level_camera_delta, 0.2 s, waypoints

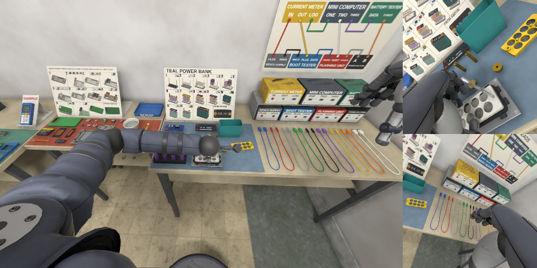R 316 181 223, 0 100 0, 34 0 94, 96, tips 15 -12 123, 21 106 124, 4 106 125, -13 107 122, -28 104 102. L 35 578 429, -5 100 1, -5 1 -100, 30, tips 16 -16 108, 16 -77 108, 6 -44 74, -10 -40 66, -21 -39 59. Base. Camera 621, 0 71 70, 100 0 0

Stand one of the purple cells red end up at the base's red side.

R500500500 L491457500500504499485t502489499i502509499m500501500r500500500l500500500 B500500500
